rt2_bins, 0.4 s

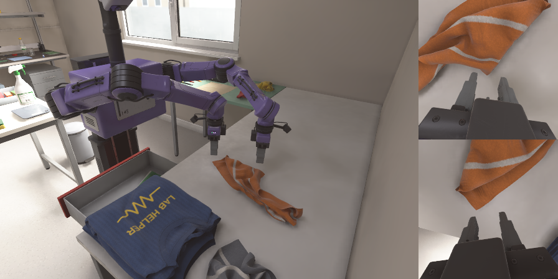R 441 136 874, 0 0 -100, 53 -85 0, 40. L 622 205 874, -1 0 -100, -45 89 0, 40. Base. Camera 935 -549 1416, -52 69 -50, 79 61 0

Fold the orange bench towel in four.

0 130 136 114 128 128 154 145 130 121 114 128 127 117 145 128 128 128
